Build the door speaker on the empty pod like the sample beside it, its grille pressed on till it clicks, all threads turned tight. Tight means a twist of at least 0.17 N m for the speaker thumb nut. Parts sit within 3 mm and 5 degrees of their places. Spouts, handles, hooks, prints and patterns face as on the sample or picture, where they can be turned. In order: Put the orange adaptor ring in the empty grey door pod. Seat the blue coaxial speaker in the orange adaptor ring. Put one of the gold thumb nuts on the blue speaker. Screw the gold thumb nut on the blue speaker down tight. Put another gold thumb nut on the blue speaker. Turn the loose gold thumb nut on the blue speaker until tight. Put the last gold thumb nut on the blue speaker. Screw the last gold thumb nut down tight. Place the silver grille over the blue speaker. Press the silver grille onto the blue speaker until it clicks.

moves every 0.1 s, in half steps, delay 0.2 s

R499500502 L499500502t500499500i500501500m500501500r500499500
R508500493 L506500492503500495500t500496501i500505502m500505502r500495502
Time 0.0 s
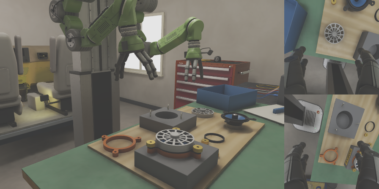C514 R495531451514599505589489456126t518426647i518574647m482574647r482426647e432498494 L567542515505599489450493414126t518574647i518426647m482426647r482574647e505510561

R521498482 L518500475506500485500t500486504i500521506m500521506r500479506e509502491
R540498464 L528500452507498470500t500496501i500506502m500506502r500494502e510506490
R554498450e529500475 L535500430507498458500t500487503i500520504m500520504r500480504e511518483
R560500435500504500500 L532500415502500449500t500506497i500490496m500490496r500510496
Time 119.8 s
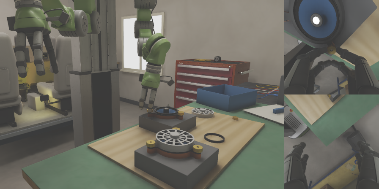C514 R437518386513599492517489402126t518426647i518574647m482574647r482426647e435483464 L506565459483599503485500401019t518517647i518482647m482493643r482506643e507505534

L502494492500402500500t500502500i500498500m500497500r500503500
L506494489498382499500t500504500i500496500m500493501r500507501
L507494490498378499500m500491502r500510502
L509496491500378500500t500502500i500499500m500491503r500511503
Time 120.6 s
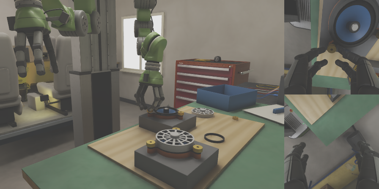C514 R437518386513599491517489402126t518426647i518574647m482574647r482426647e435483464 L508563455494599485594500465029t518523647i518478647m482481646r482519646e505504542

L515498506500378500500m500499500
L513498509500378500500m500499500
L511498513498378499500
L509498514498378499500
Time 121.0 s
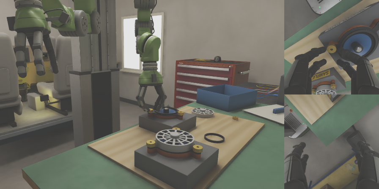C514 R437518386513599491517489402126t518426647i518574647m482574647r482426647e435483464 L512563455508599485587500549029t518523647i518478647m482479647r482522647e504501541

L506500514500378500500
L503498515500378500500
L501498519500376500500
L497498519500378500500
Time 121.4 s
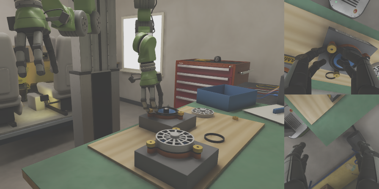C514 R437518386513599491517489402126t518426647i518574647m482574647r482426647e435483464 L514564457517598497519500598029t518523647i518478647m482478647r482522647e503497536

L495498518498378499500
L492498514498376499500
L489500512500376500500
L486498509500376500500
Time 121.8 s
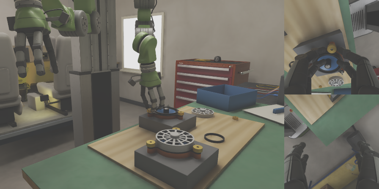C514 R437518386513599491517489402126t518426647i518574647m482574647r482426647e435483464 L513563461514598511438500578029t518523647i518478647m482478647r482522647e504491530

L486498509500378500500
L486498504500378500500
L486500501500386500500
L490498501498426499500
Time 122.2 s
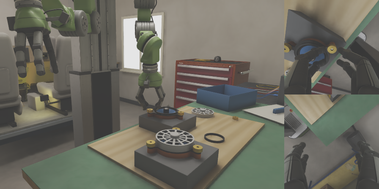C514 R437518386513599491517489402126t518426647i518574647m482574647r482426647e435483464 L510563462501598518400500502029t518523647i518478647m482478647r482522647e506485527

hold
L499498502500494500500
hold
L501500503
